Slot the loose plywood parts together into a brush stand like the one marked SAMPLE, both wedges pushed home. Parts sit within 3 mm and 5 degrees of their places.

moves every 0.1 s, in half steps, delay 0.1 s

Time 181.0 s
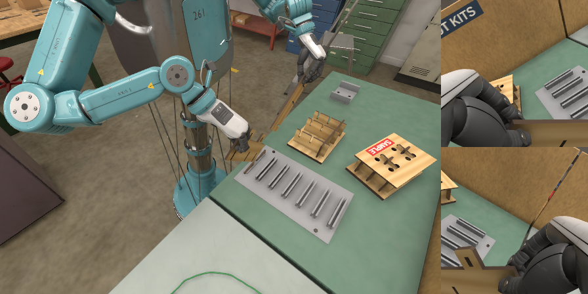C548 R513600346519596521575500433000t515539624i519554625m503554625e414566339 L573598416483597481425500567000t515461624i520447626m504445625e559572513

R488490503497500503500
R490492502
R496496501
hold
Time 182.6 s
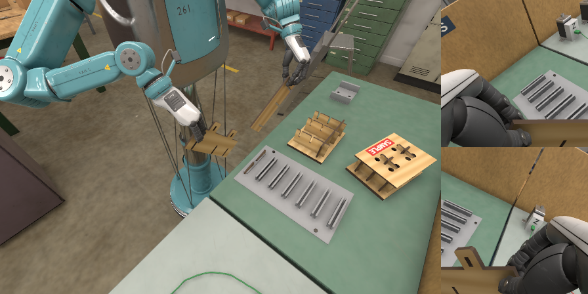C548 R485598356520596516561500421000t514539624i519554625m503554625e387565366 L557598414480597484438500579000t515461624i520447626m504445625e561572511

B460520435
B457522431
B455523427
B453524424
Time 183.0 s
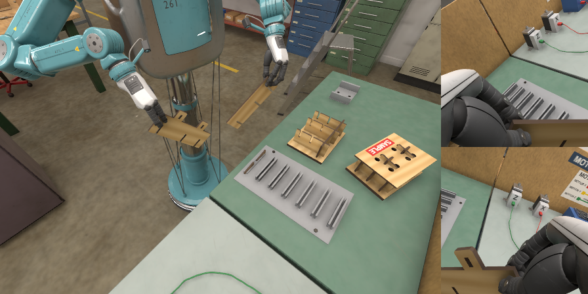C548 R457598372523596512545500411000t514539624i519554625m503554625e363565401 L540598414477597488455500589000t515461624i520447626m504445625e563572510

B452525421
B451527419
B450527418
B449527417
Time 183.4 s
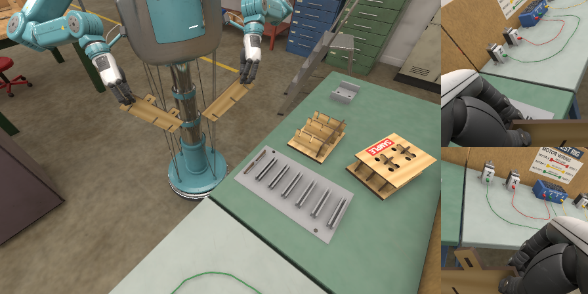C548 R429598399526596506522500402000t514539624i519554625m503554625e345565449 L519598420475597494478500597000t515461624i520447626m504445625e564572507

B449527417
B449527417
B450526418
B451526420
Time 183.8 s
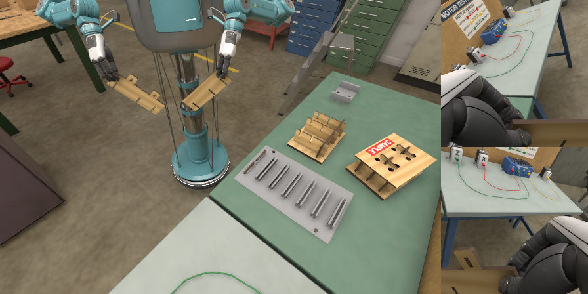C548 R407598434526596499497500400000t514539624i519554625m503554625e338565504 L500598431474597501503500600000t515461624i520447626m504445625e565572504

B452525422
B454524425
B456523428
B458522432
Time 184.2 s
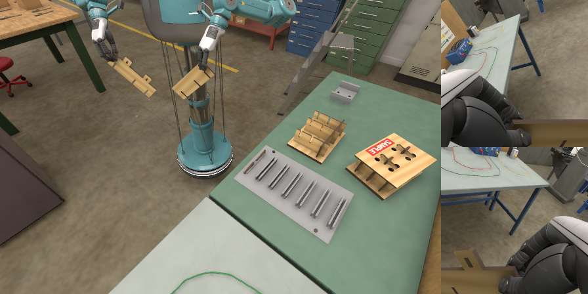C548 R395598471525596493473500404000t514539624i519554625m503554625e345565555 L485598446475597507527500596000t515461624i520447626m504445625e565572501

B461520436
B464518441
B467516446
B470515452
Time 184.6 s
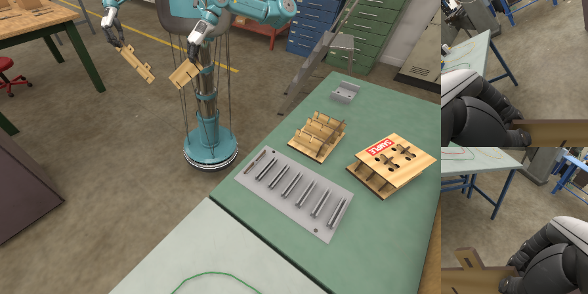C548 R392598502524596488454500411000t514539624i519554625m503554625e359565595 L475598461477597511545500589000t515461624i520447626m504445625e565572498

B473513458
B477511464
B482508470
B486506477
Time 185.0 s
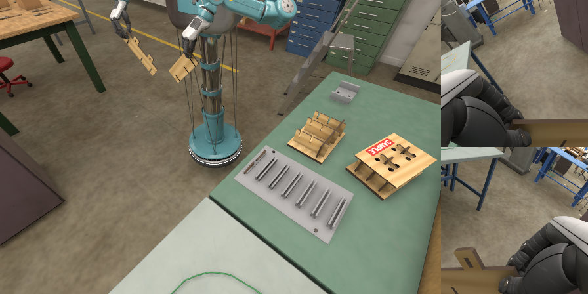C548 R394598522522596485444500417000t514539624i519554625m503554625e374565620 L471598470478597514556500583000t515461624i520447626m504445625e564572497

B490504485
B495502492
hold
hold
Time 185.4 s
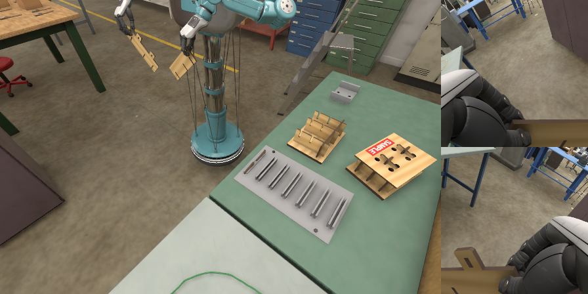C548 R395598532521596484439500421000t514539624i519554625m503554625e380565629 L469598476479597515561501579000t515461624i520447626m504445625e564572496

hold
hold
hold
hold
